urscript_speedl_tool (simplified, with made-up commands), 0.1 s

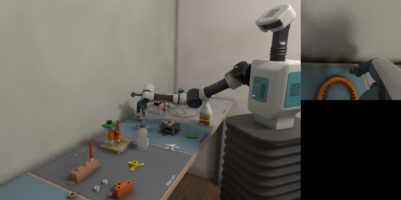R -71 522 1553, 0 100 0, -39 0 92, 96, tips 15 -12 123, 23 102 125, 7 106 126, -10 41 66, -21 39 60. Base. Camera 567, 0 26 96, 100 1 0

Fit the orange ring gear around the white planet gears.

speedl(in_tool([0.006, 0.002, 0.082, 0.00, 0.00, 0.00]), a=5)
rq_move(0)
set_thumb([0.000, 0.000, 0.000])
set_index([0.000, 0.000, 0.000])
set_middle([0.000, 0.000, 0.000])
set_ring([0.000, 0.000, 0.000])
set_little([0.000, 0.000, 0.000])
set_base([0.000, 0.000, 0.00])
